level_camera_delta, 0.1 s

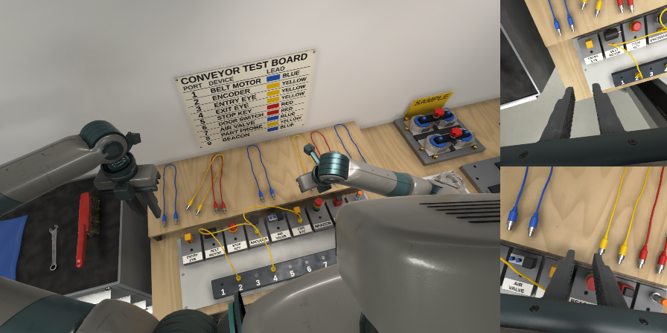R 149 844 458, -11 95 31, 93 -1 36, 30. L -313 652 286, 1 99 -16, 100 0 6, 30. Base. Camera 1861, -5 84 54, 100 6 0

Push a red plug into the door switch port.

R533503539471505489500 L500500500 B500500500
